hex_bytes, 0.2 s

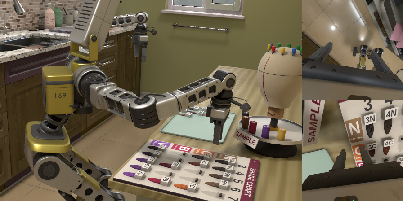R 256 503 1170, 1 100 0, -35 0 -93, 39. L -40 388 1954, 0 100 0, 35 0 -94, 110. Base. Camera 568, 2 31 95, 100 -5 0

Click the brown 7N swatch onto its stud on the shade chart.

69358780E800800800A4C800800800800800800000800800800
